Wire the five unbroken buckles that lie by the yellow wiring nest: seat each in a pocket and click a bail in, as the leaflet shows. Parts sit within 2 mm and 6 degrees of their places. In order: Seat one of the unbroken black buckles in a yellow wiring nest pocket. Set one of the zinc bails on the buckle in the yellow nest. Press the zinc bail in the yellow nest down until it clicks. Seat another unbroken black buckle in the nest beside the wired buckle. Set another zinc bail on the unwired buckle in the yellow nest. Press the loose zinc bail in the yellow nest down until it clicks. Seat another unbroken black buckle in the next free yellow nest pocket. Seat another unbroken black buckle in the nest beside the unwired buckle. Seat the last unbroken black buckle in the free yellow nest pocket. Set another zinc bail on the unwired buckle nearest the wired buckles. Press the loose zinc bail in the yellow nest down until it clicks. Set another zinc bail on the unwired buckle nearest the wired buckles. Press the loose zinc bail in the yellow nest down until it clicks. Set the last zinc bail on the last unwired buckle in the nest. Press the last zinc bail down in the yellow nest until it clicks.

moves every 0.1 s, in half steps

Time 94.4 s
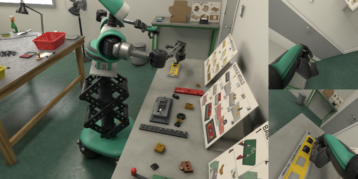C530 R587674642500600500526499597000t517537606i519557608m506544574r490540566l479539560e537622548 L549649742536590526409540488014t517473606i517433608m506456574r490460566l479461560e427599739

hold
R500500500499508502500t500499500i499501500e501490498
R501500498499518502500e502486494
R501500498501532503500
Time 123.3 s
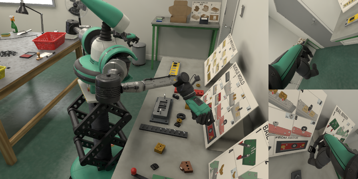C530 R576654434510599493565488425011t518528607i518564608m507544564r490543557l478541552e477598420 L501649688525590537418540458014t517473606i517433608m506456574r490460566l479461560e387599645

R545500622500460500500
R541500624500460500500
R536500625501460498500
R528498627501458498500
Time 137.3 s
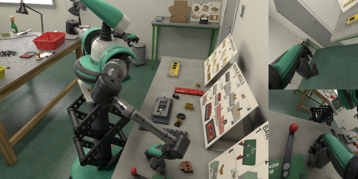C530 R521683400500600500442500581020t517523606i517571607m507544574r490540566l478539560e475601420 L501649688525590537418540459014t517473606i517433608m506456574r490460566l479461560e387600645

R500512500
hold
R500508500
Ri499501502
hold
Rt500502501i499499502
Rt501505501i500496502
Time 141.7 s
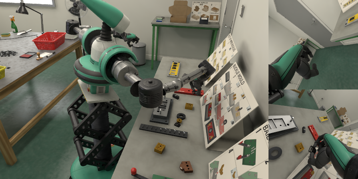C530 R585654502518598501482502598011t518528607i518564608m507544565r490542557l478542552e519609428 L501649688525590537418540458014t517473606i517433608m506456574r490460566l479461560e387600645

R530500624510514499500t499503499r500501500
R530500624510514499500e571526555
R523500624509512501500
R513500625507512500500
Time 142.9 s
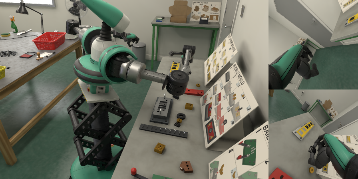C530 R585654579513599510510489599011t517528607i518564608m507544565r490542557l478542552e552620471 L501649688525590537418540458014t517473606i517433608m506456574r490460566l479461560e387599645

R478504624504512505500e522496602
R478508619504512505500e512498603
R481522607501512506500
R485536593497510505500
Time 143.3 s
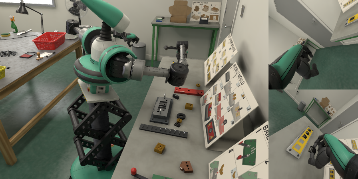C530 R580655603508599510519488597011t517528607i518564608m507544565r490542557l478542552e555620492 L501649688525590537418540458014t517473606i517433608m506456574r490460566l479461560e387599645

R487558575493508507500
R490568563490506508500
R494572553490506508500
R495566544491506506500
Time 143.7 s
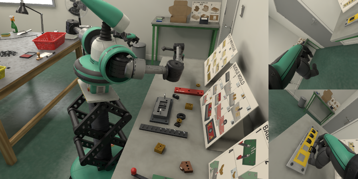C530 R578668616502600504524496597011t517528607i518564608m507544565r490542557l478542552e553624509 L501649688525590537418540458014t517473606i517433608m506456574r490460566l479461560e387599645

R497548531492504505500
R497530519
R499516509
R499506502498500499500
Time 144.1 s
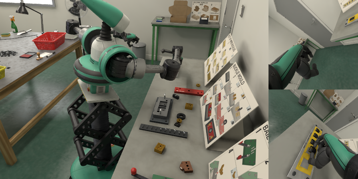C530 R577675621500600500526500597011t517528607i518564608m507544565r490542557l478542552e550626516 L501649688525590537418540458014t517473606i517433608m506456574r490460566l479461560e387599645

hold
R500500500
hold
hold
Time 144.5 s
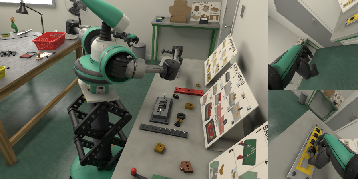C530 R577675621500600500526500597011t517528607i518564608m507544565r490542557l478542552e550626517 L501649688525590537418540458014t517473606i517433608m506456574r490460566l479461560e387599645

R501504498
R503510499500498500500
R503516499
R500516500
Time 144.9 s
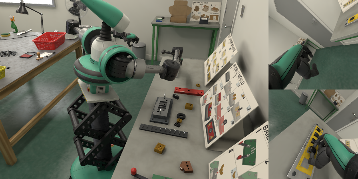C530 R578677621500600500525500597011t517528607i518564608m507544565r490542557l478542552e549627517 L501649688525590537418540458014t517473606i517433608m506456574r490460566l479461560e387599645

R498512499
R497508501
R497504501
R497502501
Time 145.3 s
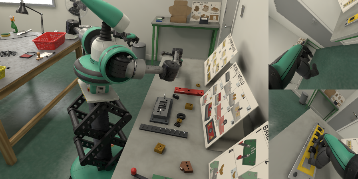C530 R577679621500600500525500597011t517528607i518564608m507544565r490542557l478542552e549628517 L501649688525590537418540458014t517473606i517433608m506456574r490460566l479461560e387599645

hold
hold
hold
Rt499502498i500496498
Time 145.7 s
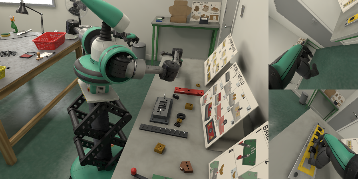C530 R577679621500600500525500597011t517528607i518564608m507544565r490542557l478542552e549628517 L501649688525590537418540458014t517473606i517433608m506456574r490460566l479461560e387599645

Rt500501499i500499499
Rt500499500i500501500
Rt500498500i500501500
Rt500497500i500502500
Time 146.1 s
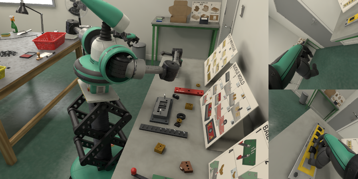C530 R577679621500600500525500597013t517527607i518565608m507544565r490542557l478542552e549628517 L501649688525590537418540458014t517473606i517433608m506456574r490460566l479461560e387599645

hold
hold
Rt500501500i500501500m500499504r500498503l500499502
R502500501m500500506r500497504l501497503
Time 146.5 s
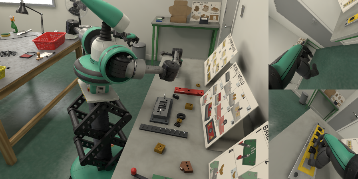C530 R577679621500600500525500597015t517526607i518567608m507543567r490541559l478541553e549628517 L501649688525590537418540458014t517473606i517433608m506456574r490460566l479461560e387599645

Rm500500506r500497504l500499503
R501498503m500500505r500500505
R501498503m500500504l500500502
R501498503r500501503
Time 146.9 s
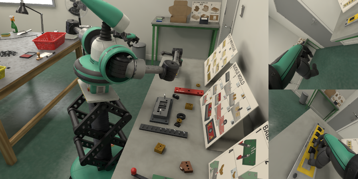C530 R577679622500600500525500597014t517526607i518567608m507543573r490540564l478540556e549628518 L501649688525590537418540458014t517473606i517433608m506456574r490460566l479461560e387599645

R501500503r500500502
Rt500501499l500500502
R499496497
R499492497
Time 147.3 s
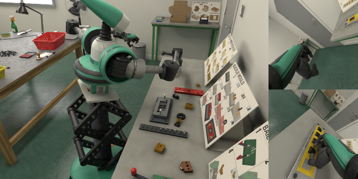C530 R577679622500600500525500597014t517527606i518567608m507544574r490540566l478539558e549628518 L501649688525590537418540458014t517473606i517433608m506456574r490460566l479461560e387599645

R499484497l501500501e507488493
R499478497l501500501e506486494
R499476497e504488493
R499478497e503490495
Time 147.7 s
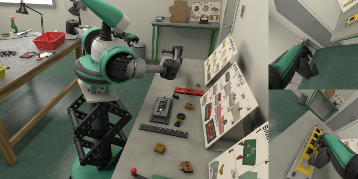C530 R577675621500600500525500597013t517527606i518567608m507544574r490540566l479539559e550625517 L501649688525590537418540458014t517473606i517433608m506456574r490460566l479461560e387599645

R499488497
hold
hold
hold
R498496499t500497500i500503499
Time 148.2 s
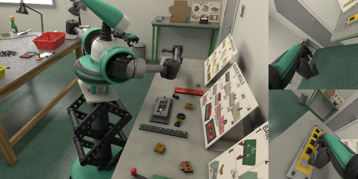C530 R577674621500600500525500597013t517527606i518567608m507544574r490540566l479539559e550625516 L501649688525590537418540458014t517473606i517433608m506456574r490460566l479461560e387600645

R498490499t499493501i499506500
R500480496504498498500
R502472489509498494500t499496500
R507458474517496485500
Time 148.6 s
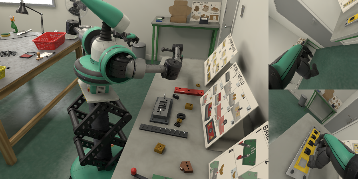C530 R578669620503600504524495597023t516521607i517573608m507544574r490540566l479539559e551624514 L501649688525590537418540458014t517473606i517433608m506456574r490460566l479461560e387600645

R508448458528492475500
R512442437536490466500
R514442423538486460500
R518452409532484458500e496502366
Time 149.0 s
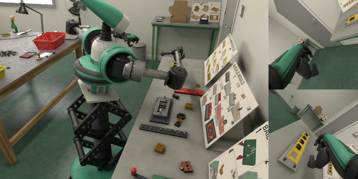C530 R581657608527592529511467594023t516521606i517573608m507544574r490540566l479539559e555625491 L501649688525590537418540459014t517473606i517433608m506456574r490460566l479461560e387600645

R522468400519484463500
R528484390506482468500
R533496383495482471500
R536502378490484472500
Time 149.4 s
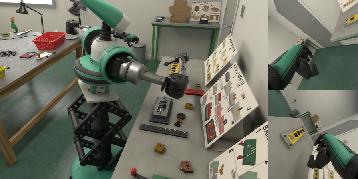C530 R587654585543583536491464593023t516521606i517573608m507544574r490540566l479539559e550622467 L501649688525590537418540458014t517473606i517433608m506456574r490460566l479461560e387599645

R532504376487484472500
R528502375483484475500
R521502375481484478500
R508502377477484480500
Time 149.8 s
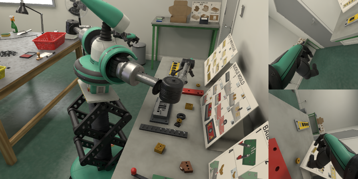C530 R592654559553578532476477594023t516521606i517573608m507544574r490540566l479539559e541617448 L501649688525590537418540459014t517473606i517433608m506456574r490460566l479461560e387599645

R499502376474484485500
R490500375472486489500
R485500376469486492500
R480502375468486494500
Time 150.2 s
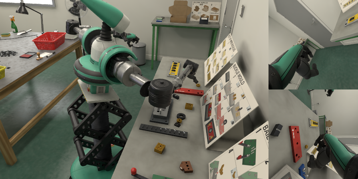C530 R590654534557579523465499594023t516521606i517573608m507544574r490540566l479539559e528613434 L501649688525590537418540459014t517473606i517433608m506456574r490460566l479461560e387599645

R476500378467484496500
R468500380467484500500
R458500385467484507500
R448500388468484513500e440488471
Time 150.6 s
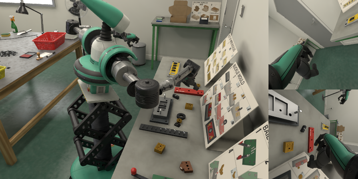C530 R582654509555583511455518587023t516521606i517573608m507544574r490540566l479539559e514608425 L501649688525590537418540458014t517473606i517433608m506456574r490460566l479461560e387599645

R442498391469484515500
R438498393469482518500
R438502393469482518500
R441510400475482524500
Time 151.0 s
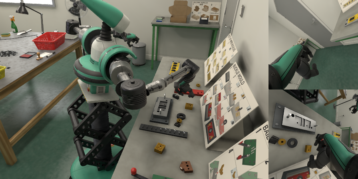C530 R569654487545589500442530576023t516521606i517573608m507544574r490540566l479539559e501605421 L501649688525590537418540458014t517473606i517433608m506456574r490460566l479461560e387599645

R447520409481484530500
R458536421488484537500
R466550431495486544500
R475558443501486546500
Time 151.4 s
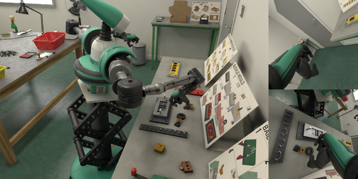C530 R559662472520598498428516568023t516521606i517573608m507544574r490540566l479539559e497604420 L501649688525590537418540458014t517473606i517433608m506456574r490460566l479461560e387599645

R481556452502488542500
R486542467501492532500
R490526479501496520500
R495512490501498510500
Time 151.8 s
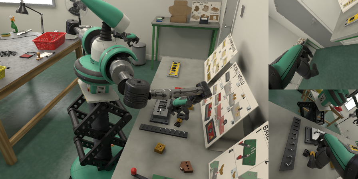C530 R556670466502600500423501564023t516521606i517573608m507544574r490540566l479539559e503605422 L501649688525590537418540459014t517473606i517433608m506456574r490460566l479461560e387599645

R498504496
hold
hold
R502510501
R502522501500498500500
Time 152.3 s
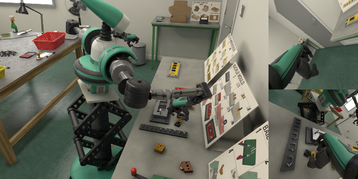C530 R556671465500600500423500564023t516521606i517573608m507544574r490540566l479539559e504605422 L501649688525590537418540458014t517473606i517433608m506456574r490460566l479461560e387599645

R502540501
R501550498500498500500
R503548499500498500500
R500540500
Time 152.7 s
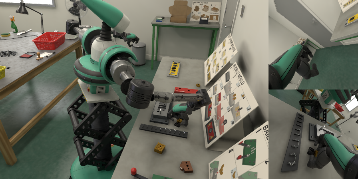C530 R556680465500600500422500562023t516521606i517573608m507544574r490540566l479539559e507606423 L501649688525590537418540458014t517473606i517433608m506456574r490460566l479461560e387599645

R500524500
R500512500
hold
Ri500502501
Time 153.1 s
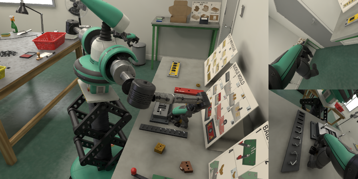C530 R556683465500600500422499562022t516521606i517572607m507544574r490540566l479539559e508607423 L501649688525590537418540458014t517473606i517433608m506456574r490460566l479461560e387599645

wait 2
R497504498i499503501
R495500497i499503502
Rt501500501
hold
R497500498i499503501
hold
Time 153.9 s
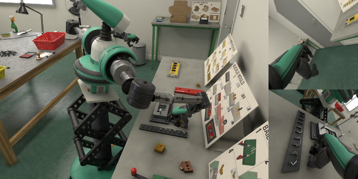C530 R556683465500600500422500562023t517521607i517572608m507544574r490540566l479539559e507606423 L501649688525590537418540458014t517473606i517433608m506456574r490460566l479461560e387599645

Rt500503500i500499501
Rt500506499i500496500
Ri500495500
Ri500495500
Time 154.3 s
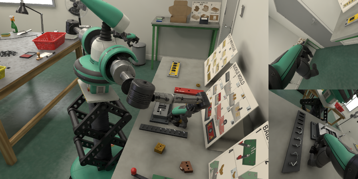C530 R556683465500600500422500562016t517526606i517569608m507544574r490540566l479539559e507606423 L501649688525590537418540458014t517473606i517433608m506456574r490460566l479461560e387599645

Ri500495500
Rt500498500i500499500
Rt500499499i500498499m500500499
Rt500501499i500498499m500500497r500500497l500500497
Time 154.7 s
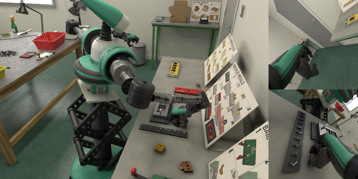C530 R556683465500600500422500562016t517525606i517566607m507544574r490540566l479539559e507606423 L501649688525590537418540458014t517473606i517433608m506456574r490460566l479461560e387599645

hold
Rt500503500i500496499m500500497r500500497
Rm500500497r500500497l501501498
Rm500500497l501501498
